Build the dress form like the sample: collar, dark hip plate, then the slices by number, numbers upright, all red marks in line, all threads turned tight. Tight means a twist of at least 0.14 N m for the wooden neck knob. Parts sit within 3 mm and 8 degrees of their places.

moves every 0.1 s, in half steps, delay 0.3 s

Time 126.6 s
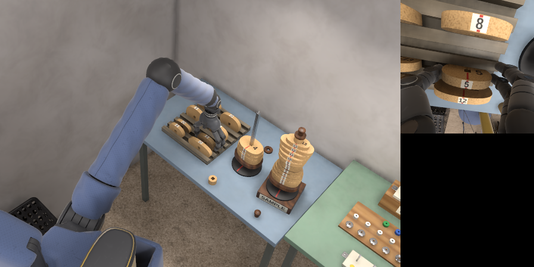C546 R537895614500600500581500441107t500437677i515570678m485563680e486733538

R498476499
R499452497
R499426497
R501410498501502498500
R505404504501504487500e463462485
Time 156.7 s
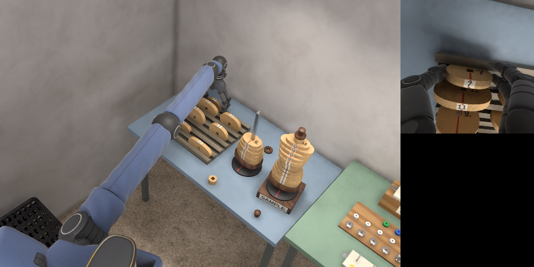C546 R546896684500600500581500442098t500445678i515568678m485564679e487825566

R493454484e501472503
R493460484e502476501
R492476486e502478501
R492480488500500500500e501490503
R492476486e501492503
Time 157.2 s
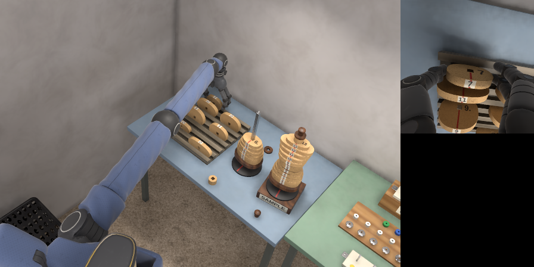C546 R546890684500600500581500442098t500446678i515568678m485565679e487820566

R492474486e501488503
R494468487e499480502
R492462486e499472502
R491458486e499466502
R493456484e500464500
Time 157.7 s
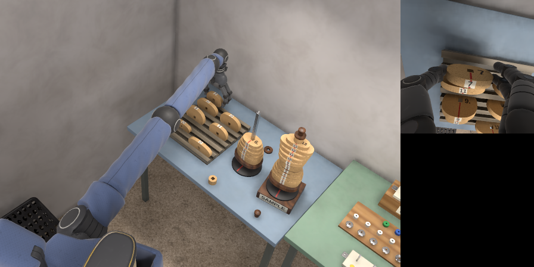C546 R546884684500600500581500442098t500446678i515568678m485565679e487815566

R493458484e500468500
R492464486e500472500
R492468486e500476500
R492474486e501476503
Re499486502
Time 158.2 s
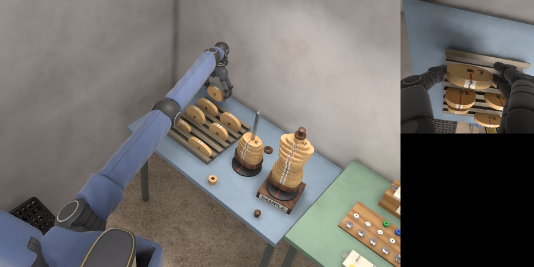C546 R546874684500600500581500442098t500446678i515568678m485565679e487805566

hold
hold
hold
hold
R496494481501500498500e498488499
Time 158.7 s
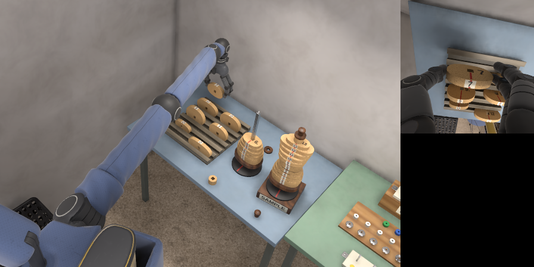C546 R546870684500600500581500442098t500446678i515568678m485565679e487799566

R500494478e497468497
R495490479501502496500
R490490481500500496500
R485488483500500496500
R482492485500500496500
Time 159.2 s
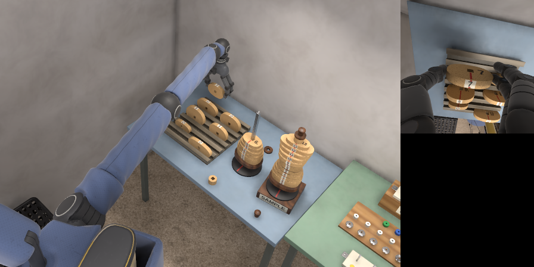C546 R547870683500600500581500442098t500446678i515568678m485565679e487795566

R489490483500500496500
R496490483500500496500
R496494483
R495492485501500496500
R492492486500500496500
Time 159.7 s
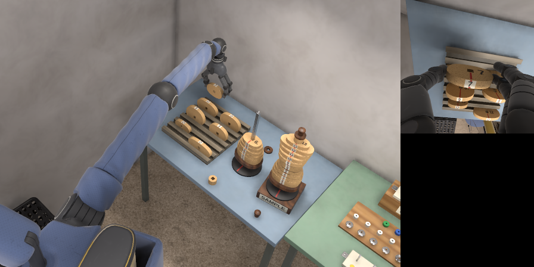C546 R545868682504600499581496442098t500446678i515568678m485565679e483782566

R494490487499500491500
R498492489497500486500
R503488486496500481500
R503492486497500480500
R503490486497500480500
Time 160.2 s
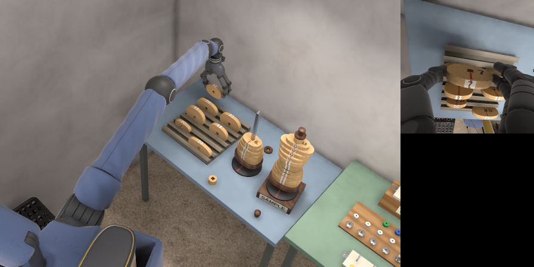C546 R544868680509600499581492442098t500446678i515568678m485565679e481774565

R501490487495500479500
R502490488495500479500
R503490486496500477500
R503488486496500477500
R503488486496500477500e460526519
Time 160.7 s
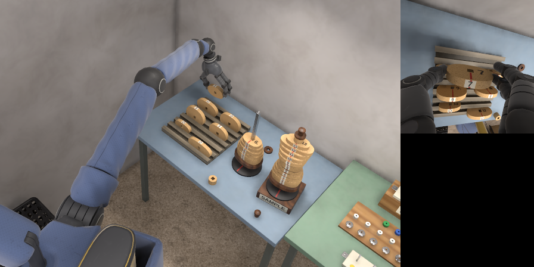C546 R546866677527596495578475443098t500446678i515568678m485565679e470766567

R505490487497500475500e462534520
R506488485496500471500e457536522
R507486483495500468500e455540521
R509482482496500466500e457542522
R511484483496500466500
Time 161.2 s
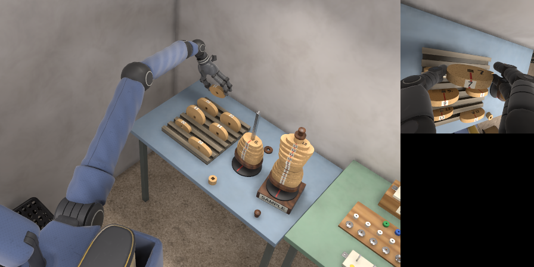C546 R548864674547588492571458444098t500446678i515568678m485565679e458764570

R513482484496498466500
R514480482496498466500
R514478480497498464500
R519476479497498463500
R523472479498498461500
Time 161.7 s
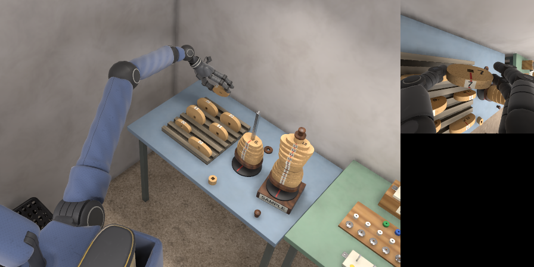C546 R551860670571570490556436446098t500446678i515568678m485565679e445766573

R526468478500498461500
R528464477502496462500
R534458474504494461500
R541450473504492461500
R547444469508490462500
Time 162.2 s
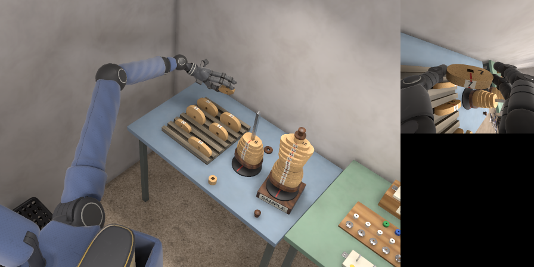C546 R558853665590542490532420449098t500446678i515568678m485565679e433773577

R552434466513488466500
R556424460519484473500
R559416454522480481500
R554416448525476490500
R550420442527474498500
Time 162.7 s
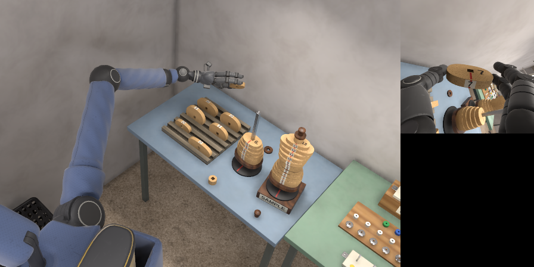C546 R569838659599511500509417445098t500446678i515568678m485565679e427775577

R544428438526474504500
R537438433527476508500
R530444428527476513500
R523450425527476515500
R515456418524476516500e509430465
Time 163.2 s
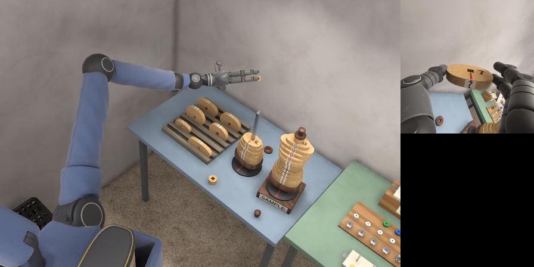C546 R582818646598500522516431429098t500446678i515568678m485565679e423757572

R511462412524476516500
R507468404526476516500
R501474399527476515500
R495478393527478515500
R492484389525478514500
